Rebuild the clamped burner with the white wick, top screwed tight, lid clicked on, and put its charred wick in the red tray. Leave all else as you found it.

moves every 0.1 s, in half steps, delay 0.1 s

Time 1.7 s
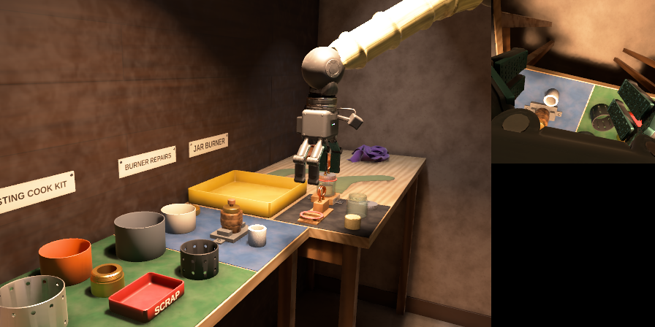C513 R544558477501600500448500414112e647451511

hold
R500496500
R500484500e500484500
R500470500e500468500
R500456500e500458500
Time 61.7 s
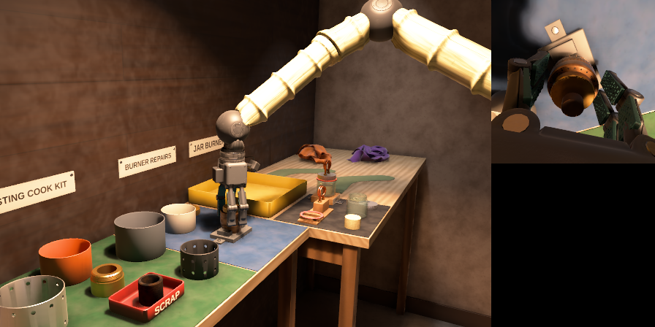C513 R495595519500600500545500411072e591469544

R502502499500390500500
R501500497500388500500e512540537
R501498497500388500500
R502500499500392500500e511538531
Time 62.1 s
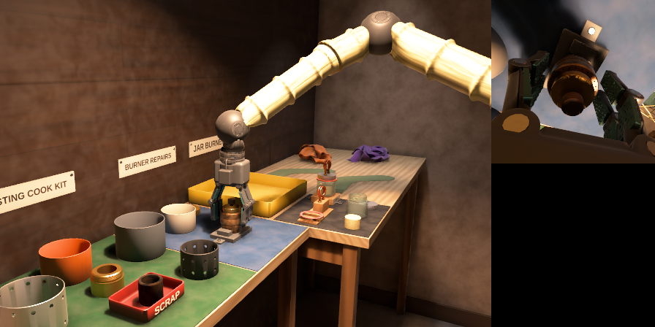C513 R496595518500600500596500474072e593477553

R500500500501394502500
R500500500501410502500e507530522
R501498497502430499500
R501500497500458500500
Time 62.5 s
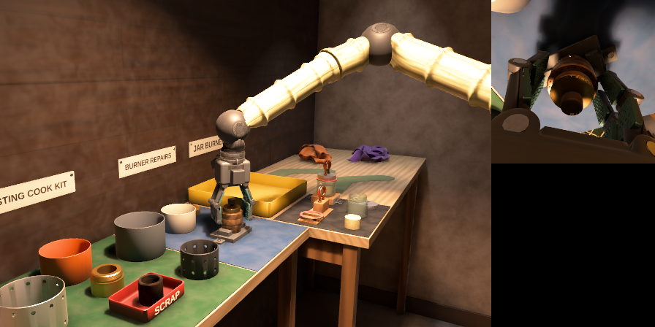C513 R496595519500600500590500543072e596484559

R499500498500482500500
hold
R500500500500502500474
R500500500500502500500
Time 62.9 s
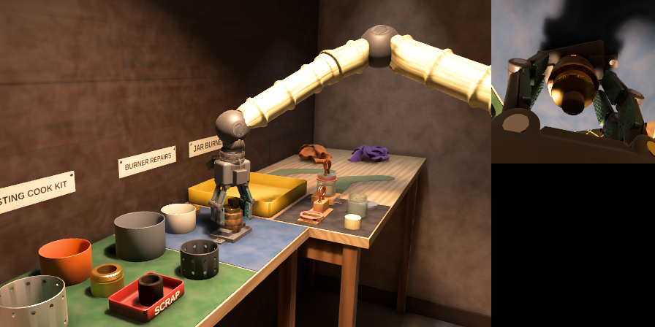C513 R496595518500600500583500555072e596485559

hold
hold
hold
R500498500500520500500
R500500500500550500500e501488494
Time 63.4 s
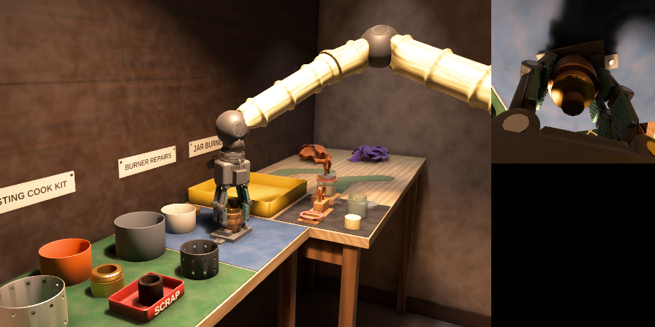C513 R496595518500600500584500555055e596485559

R500500500500576500500
R500500500500594500500e494472480
R502500499500606500500
R502500499498610501500e492464472
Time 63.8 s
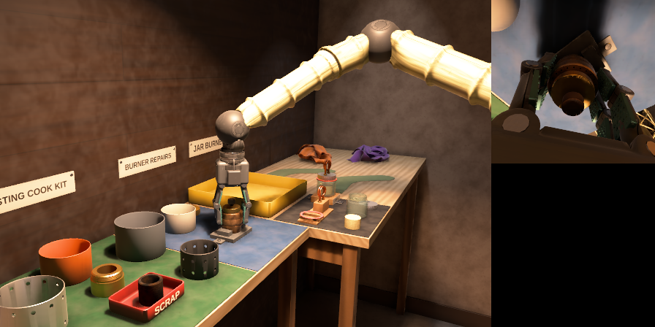C513 R495595518500600500600500507055e595481556

R502500499500610500500
R502500499500610500500e487464465
R502500499500612500500
R502500499500612500500
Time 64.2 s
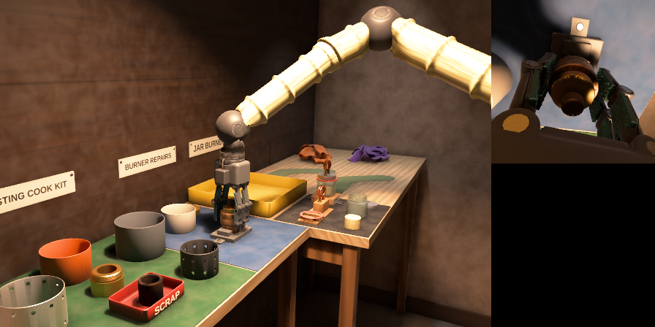C513 R495595518500600500573500431055e592474550

R502500499499612498500e484462453
R502500499499610498500
R502500499497610499500e484466449
R502500499498612501500
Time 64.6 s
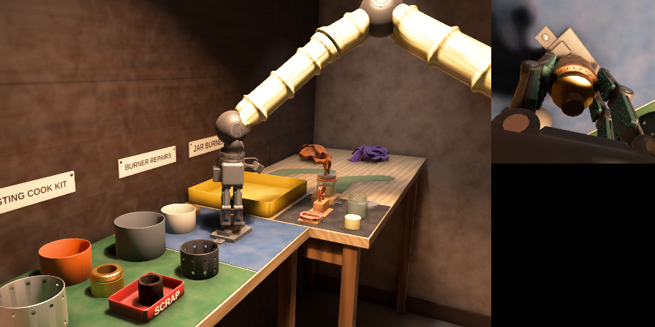C513 R495596519500600500498500400055e589465539

R502500499498612501500e482468443
R501500497499610498500
R499500498499610498500
R499500498498612501500e478474433
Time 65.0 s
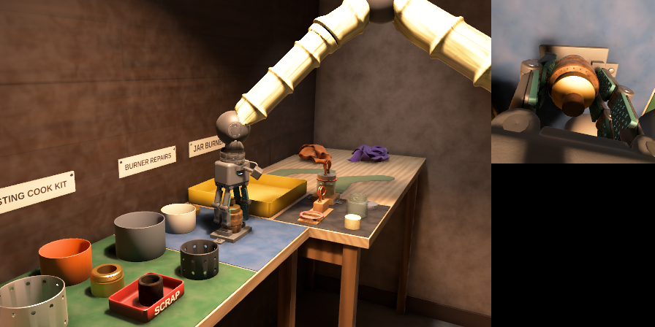C513 R496596519500600500425500434055e585458527

R499500498500612500500
R500500500500610500500
R500500500500600500500e482484435
R499500498500584500500
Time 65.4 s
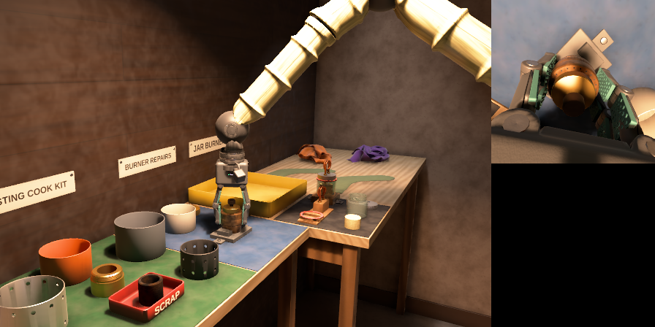C513 R496596519500600499401500511055e580453512

R500500500501556502500
R500500500501526502500
hold
hold
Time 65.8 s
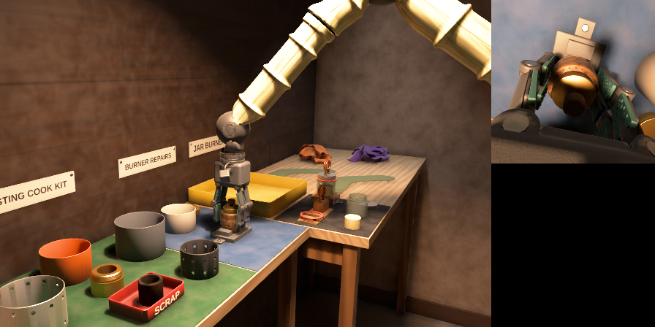C513 R496596519500600500413500550057e578451504

R499500498500502500513
hold
hold
hold
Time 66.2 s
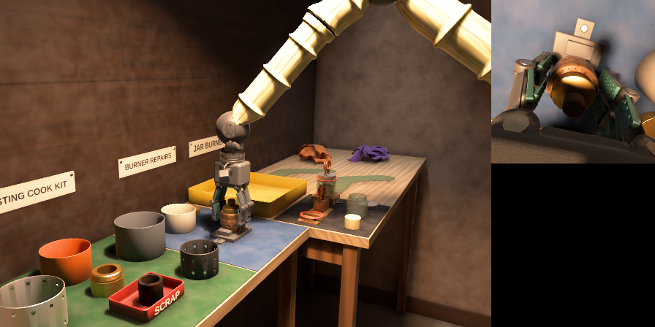C513 R496596518500600500414500551070e578451503

R501496502
R500484500
R502470499
R502458499
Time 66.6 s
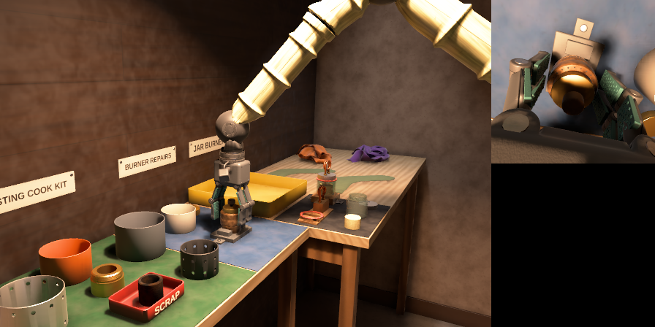C513 R495595519500600500414500551070e578451503

R502454499
R500460500e517480501
R499472498e512488504
R499486498
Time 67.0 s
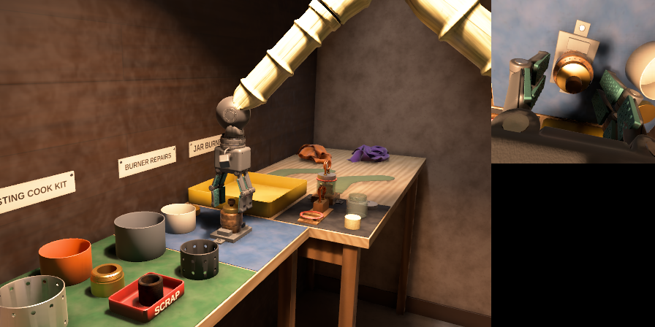C513 R496586518500600500414500551070e582446502

hold
R502500499500500500460
R500500500500500500460
R500500500500500500460
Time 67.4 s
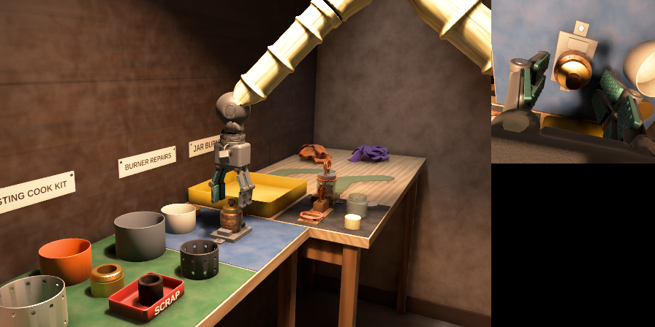C513 R496584518500600500414500551069e583445503

R500500500500500500460
R500500500500500500480
hold
hold
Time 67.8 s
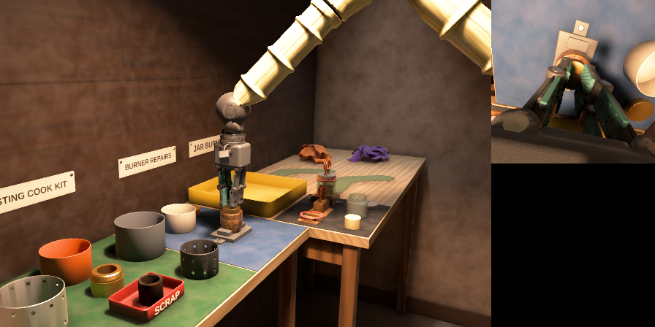C513 R496584518500600500414500551016e583445503

R502500499500500500493
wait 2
R499494498
R499490498
hold
R502496499
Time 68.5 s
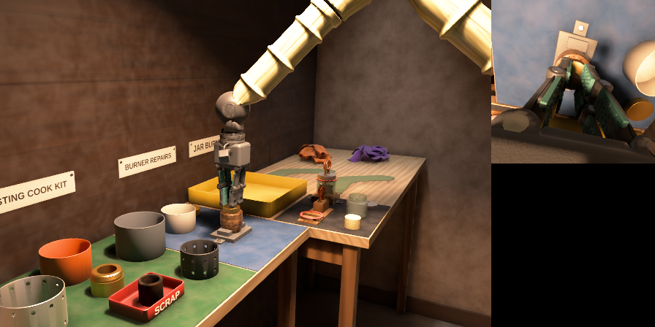C513 R496583518500600500414500551016e584444502

hold
R500500500
R500502500
R500512500
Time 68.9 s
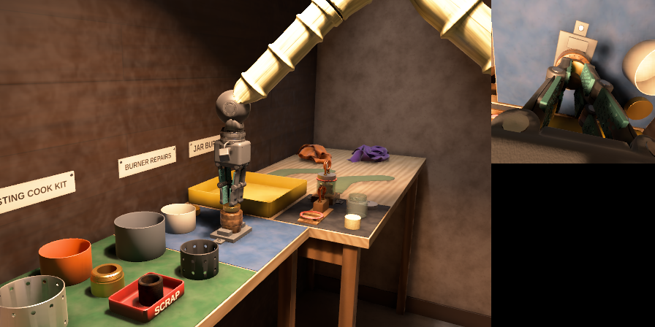C513 R496583518500600500414500551016e584444502

R500522500
R499528498
R499534498
R499536498
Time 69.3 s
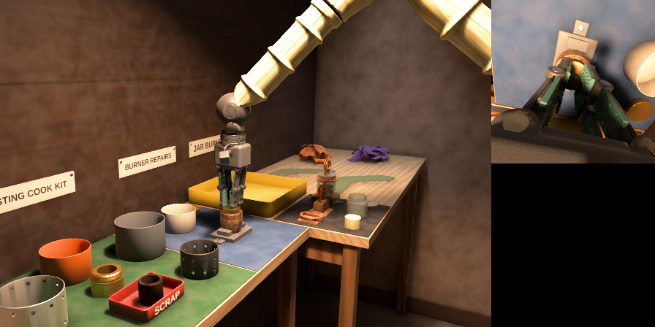C513 R496585518499600500414499551017e583445502

hold
hold
R500520500
R500512500
R500504500
